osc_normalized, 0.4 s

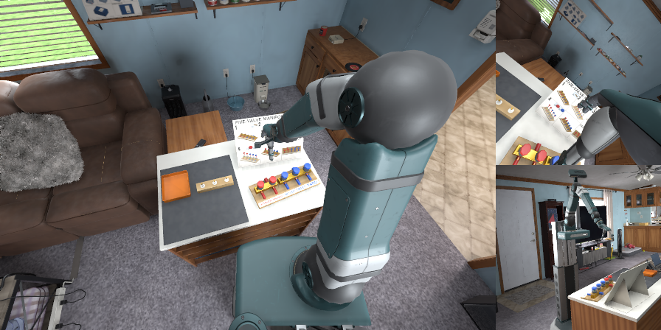R 519 93 1244, 0 0 -100, 99 17 0, 96, tips 15 -12 123, 24 106 124, 6 106 125. Base. Head 0 56. Camera 11 173 1864, 56 0 -83, 0 -100 0

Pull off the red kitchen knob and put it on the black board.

[-0.001, -0.005, 0.001, 0.000, 0.000, 0.000, -1.00, 0.000, 0.000, 0.000, 0.000, 0.000, 0.000, 0.000, 0.000, 0.000, 0.000, 0.000, 0.028, 0.000, 0.000]
